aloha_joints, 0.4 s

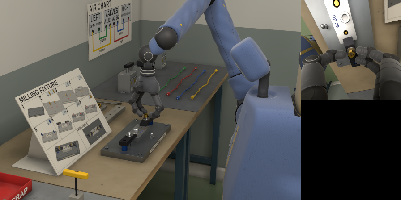R joints 154 22 -117 125 -53 48 -137, 508 -9 78, 0 0 -100, 88 -48 0, 24, tips 0 -24 159, 15 22 160, -15 23 160. Torso joints 307. Base. Camera 133 1724 766, 19 -92 -33, -98 -21 2
[2.696, 0.376, -2.046, 2.177, -0.931, 0.836, -2.389, 0.16, 0.000, -0.024, 0.159, 0.015, 0.022, 0.160, -0.015, 0.023, 0.160, 0.307, 0.000, 0.000, 0.000]

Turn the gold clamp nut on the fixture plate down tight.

[2.689, 0.376, -2.036, 2.176, -0.938, 0.835, -2.319, 0.06, 0.000, -0.017, 0.159, 0.015, 0.013, 0.160, -0.015, 0.014, 0.160, 0.307, 0.000, 0.000, 0.000]
